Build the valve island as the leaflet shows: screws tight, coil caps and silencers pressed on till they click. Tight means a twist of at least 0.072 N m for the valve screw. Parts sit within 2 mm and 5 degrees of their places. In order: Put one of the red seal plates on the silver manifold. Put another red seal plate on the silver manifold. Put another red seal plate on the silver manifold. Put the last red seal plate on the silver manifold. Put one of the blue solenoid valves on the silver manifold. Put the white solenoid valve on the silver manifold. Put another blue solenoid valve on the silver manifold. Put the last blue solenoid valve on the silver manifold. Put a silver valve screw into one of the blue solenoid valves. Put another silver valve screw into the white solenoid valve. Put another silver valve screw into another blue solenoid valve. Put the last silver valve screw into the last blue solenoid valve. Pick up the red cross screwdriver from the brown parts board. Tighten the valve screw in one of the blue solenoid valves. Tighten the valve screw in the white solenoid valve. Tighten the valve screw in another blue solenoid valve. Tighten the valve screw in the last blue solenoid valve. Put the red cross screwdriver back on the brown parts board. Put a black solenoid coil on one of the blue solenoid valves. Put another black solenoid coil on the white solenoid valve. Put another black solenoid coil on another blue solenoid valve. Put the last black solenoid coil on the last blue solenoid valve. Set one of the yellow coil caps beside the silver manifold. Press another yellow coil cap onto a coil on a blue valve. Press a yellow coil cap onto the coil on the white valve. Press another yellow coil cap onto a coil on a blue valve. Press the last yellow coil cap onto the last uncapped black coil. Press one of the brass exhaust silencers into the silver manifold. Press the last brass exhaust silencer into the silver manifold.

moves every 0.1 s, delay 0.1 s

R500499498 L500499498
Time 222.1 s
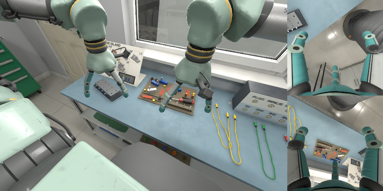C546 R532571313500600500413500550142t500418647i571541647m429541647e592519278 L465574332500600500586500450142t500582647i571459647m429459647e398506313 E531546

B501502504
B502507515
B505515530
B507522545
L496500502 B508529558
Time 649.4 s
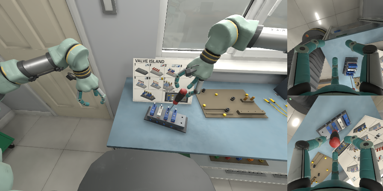C546 R546587343476597503486494599053t500465647i530518647m470517647e613526294 L439604342500600500480500598062t500539647i534481646m466480646e382554302 E505546

R495519499
R496518499
R497511499
hold
hold
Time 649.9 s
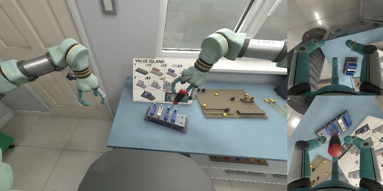C546 R544595343476597503486494599053t500465647i530518647m470517647e612531296 L439604342500600500480500598062t500539647i534481646m466480646e382554302 E505546

hold
Rt500504500i496498500m504498500
Rt500512500i490494500m511494500
Rt500512500i490494500m511494500
Rt500511500i490494500m510494500
Rt500505498i493496497m507496497
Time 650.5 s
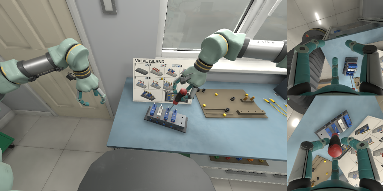C546 R544595343476597503486494599032t500477647i521513647m479512647e612531296 L439604342500600500480500598062t500539647i534481646m466480646e382554302 E505546

Rt500512494i485491492m515491491
Rt500519490i477487486m524485485
Rt500518492i480488488m522487487
Rt500513494i485491492m517489491
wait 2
R495498499500500496500
R490496500499500493500
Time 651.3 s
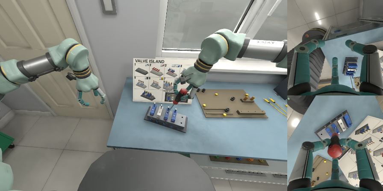C546 R544595343476597503486494599026t500479646i518510645m482511646e612531296 L439604342500600500480500598062t500539647i534481646m466480646e382554302 E505546

R485495500499500491500
R484496500499501490500
R484497500499500490500
R485497501500500490500t500515493i484491491m518487489
R486497500499500491500t500517492i481489489m520486487
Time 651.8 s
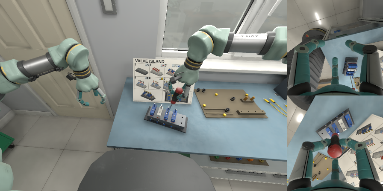C546 R538594343489599501486497599026t500479646i518510645m482511646e602525302 L439604342500600500480500598062t500539647i534481646m466480646e382554302 E505546

R486497500499500491500t500519491i479488488m523485486
R490497500t500520490i478487486m524484484
R495496499500500497500i478487487
R500496499
R502495498
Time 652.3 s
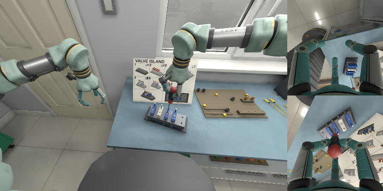C546 R534594344500600500486500599025t500479646i517510645m482511646e592521306 L439604342500600500480500598062t500539647i534481646m466480646e382554302 E505546

hold
hold
hold
R499498501499500499500
R499498502497500499500
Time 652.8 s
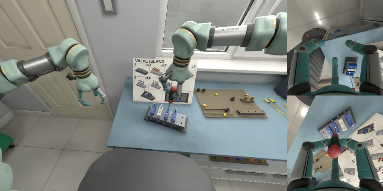C546 R534593344500600500486500599025t500479646i517510645m482511646e592521306 L439604342500600500480500598062t500539647i534481646m466480646e382554302 E505546

hold
R500499500
hold
hold
Rm523483485
hold
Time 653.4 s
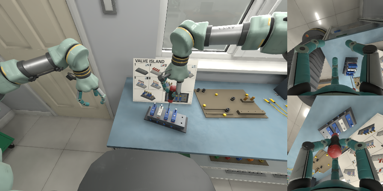C546 R533593345501600497486503599025t500479646i517510645m482511646e590521307 L439604342500600500480500598062t500539647i534481646m466480646e382554302 E505546

hold
R501499498
R502500498501500500500
R502503498
R502505499501502500500
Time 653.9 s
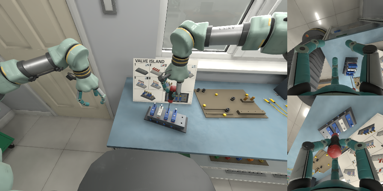C546 R533593345501600498486502599025t500479646i517510645m481510646e590521306 L439604342500600500480500598062t500539647i534481646m466480646e382554302 E505546

R502504499500511500500
R502502499500524500500
R502500498500541500500
R502500498500555500500i480487488
R503500498500564500500
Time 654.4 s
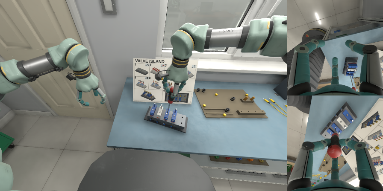C546 R534594345501600498520502598025t500479646i517510645m481510646e591522307 L439604342500600500480500598062t500539647i534481646m466480646e382554302 E505546

R503500499500566500500
R503500499500566501500
R502500498500566501500
R502500497500567500500
R501500497500567500500e503504500
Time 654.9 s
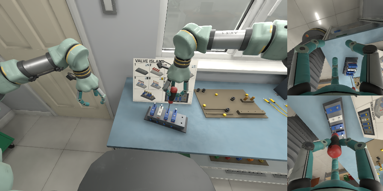C546 R534594345498600498595502533025t500479646i517510645m482510646e593525307 L439604342500600500480500598062t500539647i534481646m466480646e382554302 E505546

R501500497500567500500
R501500497500566500500
R501500497500566500500
R501500497500566500500
R500500497500567500500
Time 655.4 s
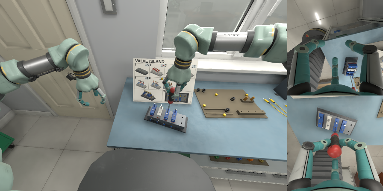C546 R534595344498600501575502434025t500479646i517510645m482510646e595527306 L439604342500600500480500598062t500539647i534481646m466480646e382554302 E505546

R500500497500567500500
R499500498500567500500
R499500498500566500500
R499500498499566500500
R499500499500566500500
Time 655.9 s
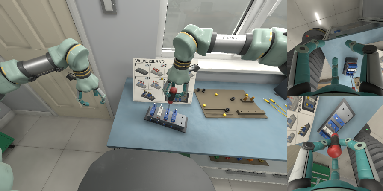C546 R534595344499600502481502402025t500479646i517510645m482510646e596530307 L439604342500600500480500598062t500539647i534481646m466480646e382554302 E505546

R499500499500567500500
R499500500500567500500
R500500500500567501500
R500500500500566501500
R500500500500566500500t499521489i481487489m523483484
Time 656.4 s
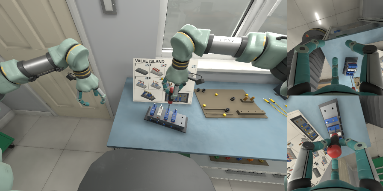C546 R533595344501600502405502468025t500479646i517510645m482510646e595533309 L439604342500600500480500598062t500539647i534481646m466480646e382554302 E505546

R500500500499565500500
R500500500500560500500
R501499500500550500500
R501497499500532500500
R501494499500512500500
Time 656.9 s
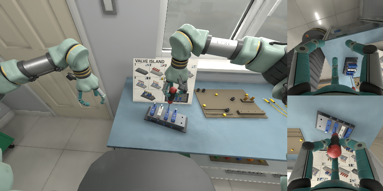C546 R533595344502600500414502551025t500479646i517510645m482510646e594538310 L439604342500600500480500598062t500539647i534481646m466480646e382554302 E505546

R501494498500488501500
R501494498500467500500
R501497497500449500500
R501498497501438500500
R501499497500432500500
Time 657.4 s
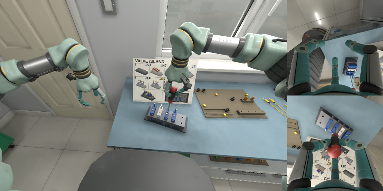C546 R533593344502600500402502521025t500479646i517510645m482510646e594536310 L439604342500600500480500598062t500539647i534481646m466480646e382554302 E505546

R502499498500430500500
R502498498500429500500
R502498498500430500500
R502498498500430500500
R502498498500430500500t499521489i482488489m524482484
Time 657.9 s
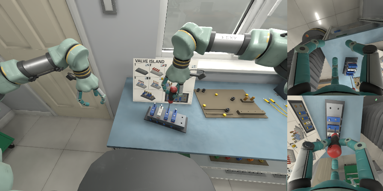C546 R534593344501600502436502423025t500479646i517510645m482510646e595531308 L439604342500600500480500598062t500539647i534481646m466480646e382554302 E505546

R502499499500429500500
R502499499501429500500
R502499500501430500500
R502498499500430500500
R502498500500430500500
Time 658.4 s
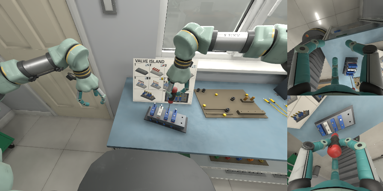C546 R534593344499600501541502409025t500479646i517510645m482510646e595528307 L439604342500600500480500598062t500539647i534481646m466480646e382554302 E505546

R501498500500429500500
R501499500500429500500
R501499500500429500500
R500498501500430500500
R500498500500430500500
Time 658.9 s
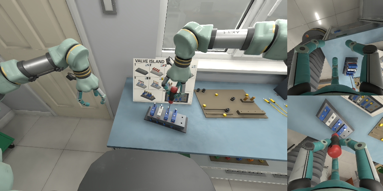C546 R534593344499600499600501496025t500479646i517510645m482510646e594525306 L439604342500600500480500598062t500539647i534481646m466480646e382554302 E505546

R500498500500430500500
R500499499500431500500t499521489i483488490
R500499499500443500500
R500499499500458500500
R500498499500476500500
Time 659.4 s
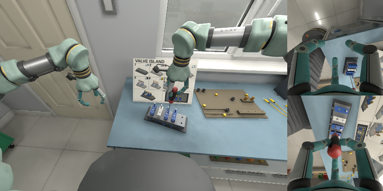C546 R534593345500600498556502583025t500479646i517510645m482510646e592522306 L439604342500600500480500598062t500539647i534481646m466480646e382554302 E505546

hold
hold
hold
R501499499500500501500
R500499500500500502500
hold
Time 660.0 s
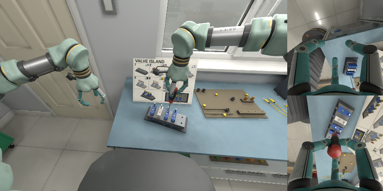C546 R534593345500600498543502590025t500479646i517510645m482510646e591522306 L439604342500600500480500598062t500539647i534481646m466480646e382554302 E505546

hold
hold
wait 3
R501499498t499521489i484488491
R501502498t499521489
R501504498500502500500t499521489
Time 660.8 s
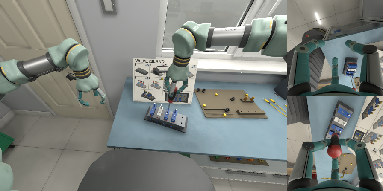C546 R534593345499600498543503590025t500479646i517510645m482510646e592522306 L439604342500600500480500598062t500539647i534481646m466480646e382554302 E505546

R501504499500511500500t499521489
R502501499500524500500t499521489m523481484
R502500498500542500500t499521489i484489491
R503500498500558500500t499521489
R503500498500567500500t499521489
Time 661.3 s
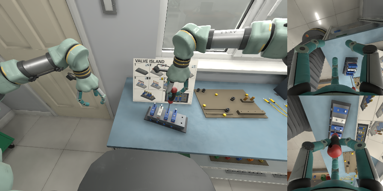C546 R534595345498600498572502569025t500479646i517510645m482510646e593524307 L439604342500600500480500598062t500539647i534481646m466480646e382554302 E505546

R503500497500570500500t499521489
R502500496500570500500t499521489
R501500497500570500500t499521488m523481483
R501500497500571500500t499521488
R501500497500571500500t499521489
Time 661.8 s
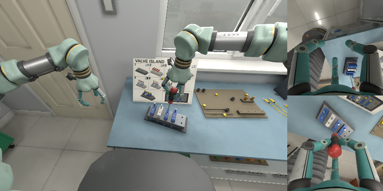C546 R535595345498600500595502468025t500479645i517510645m482510645e595526306 L439604342500600500480500598062t500539647i534481646m466480646e382554302 E505546

R500500496500571500500
R500500496500570500500t499521489m522481484
R499500497500570500500
R499500498500570500500
R499500498500571500500
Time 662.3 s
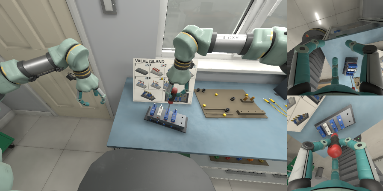C546 R534595344500600502513502401025t500479645i517509645m482510645e596529307 L439604342500600500480500598062t500539647i534481646m466480646e382554302 E505546

R499500498500571500500
R499500499500571500500
R498500499500571500500
R499500500500571500500
R499500500500570500500
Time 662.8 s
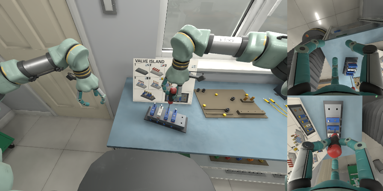C546 R533595344502600501417502445025t500479645i517509645m482510645e595533309 L439604342500600500480500598062t500539647i534481646m466480646e382554302 E505546

R500500501500570500500
R500500500500569500500
R500500500500562500500
R501499500500551500500
R501497500500532500500t499521489i484490492m521480485
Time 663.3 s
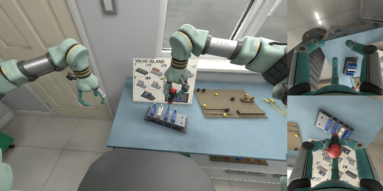C546 R533595344502600499407502537025t500479645i517509645m482510645e594538310 L439604342500600500480500598062t500539647i534481646m466480646e382554302 E505546

R501494499500512500500t499521489
R501494498500488500500t499521489m522480484
R501494497500468500500t499521489
R501497497500449500500t499521489
R501498497500438500500t499521489
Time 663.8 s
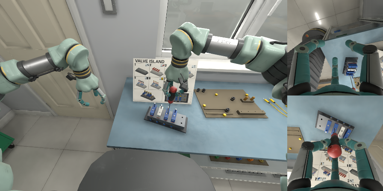C546 R533593344502600499408502540025t500479645i517510646m482510646e594538310 L439604342500600500480500598062t500539647i534481646m466480646e382554302 E505546

R502499497500431500500t499521489
R502498498500430500500t499521489
R503499498500430500500t499521489
R502498498500430500500t499521489
R503499498500430500500t499521489m522480485
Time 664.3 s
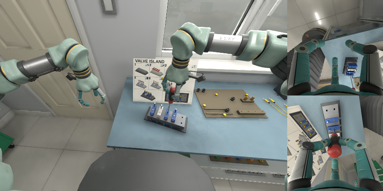C546 R534594343502600501421502439025t500479645i517510646m482510646e594532309 L439604342500600500480500598062t500539647i534481646m466480646e382554302 E505546

R503498499500429500500t499521489
R503498499500429500500t499521489i485490491m522480484
R502498500501429500500t499521489m523480483
R502498500500430500500t499521489
R502499500500430500500t499521489
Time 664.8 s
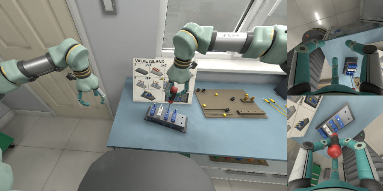C546 R534593344500600502520502402025t500479645i517510645m482510646e595528307 L439604342500600500480500598062t500539647i534481646m466480646e382554302 E505546

R501499500500430500500t499521489
R501499500500430500500t499521489i486490492
R501498501500429500500t499521489
R501498501500429500500t499521489
R500498501500429501500t499521489
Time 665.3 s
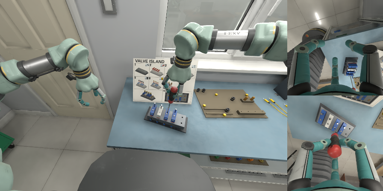C546 R535594344499600500597501474025t500479645i517510645m482510646e595525306 L439604342500600500480500598062t500539647i534481646m466480646e382554302 E505546

R499499500500430500500t498521489
R499499500500430500500t498521489
R498499499500432500500t498521489
R499498499500443500500t498521489
R500498499500457500500t498521489
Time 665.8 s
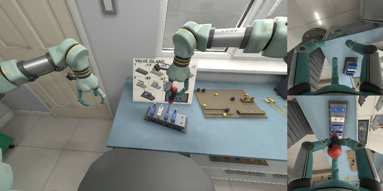C546 R534594345499600498567502574025t500479645i517510645m482510646e592523306 L439604342500600500480500598062t500539647i534481646m466480646e382554302 E505546

R500498499501476500500t498521489
Rt498521489
R501499498500498500500t498521489
Rt498521489
Rt498521489
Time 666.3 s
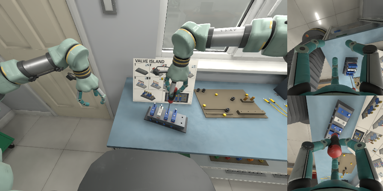C546 R534593345500600498543502590025t500479645i517510645m482510646e592522306 L439604342500600500480500598062t500539647i534481646m466480646e382554302 E505546

Rt498521489
Rt498521489
Rt498521489
R500498499501500500500t498521489
R500498499502500501500t498521489
Rt498521489
R501498499t498521489
Rt498521489
